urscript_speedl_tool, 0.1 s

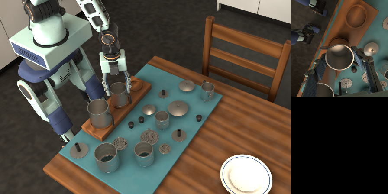R -177 969 942, -1 100 0, 99 1 13, 69. Base. Camera 1090, -5 74 68, 100 7 0

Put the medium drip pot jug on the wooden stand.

speedl(in_tool([0.002, -0.002, 0.019, 0.00, 0.00, 0.00]), a=5)
rq_move(144)
set_base([0.000, 0.000, 0.00])
